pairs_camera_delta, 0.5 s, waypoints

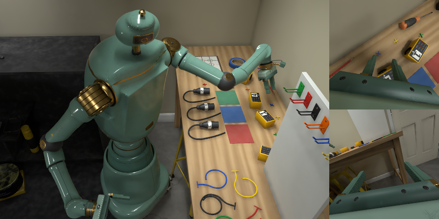R -166 428 1147, 99 11 -1, -8 74 -67, 110. L 574 -109 1494, 31 89 33, -73 45 -52, 42. Base. Camera 1817, 1 -75 -66

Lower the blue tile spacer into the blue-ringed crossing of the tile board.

R: position x=+0 y=+0 z=+0 rotation rx=-0.1 ry=-0.1 rz=+0.1 | L: position x=+26 y=+35 z=+43 rotation rx=+0.0 ry=-0.1 rz=-0.6 | base forward=+0 left=+0 turn_left=+0.0
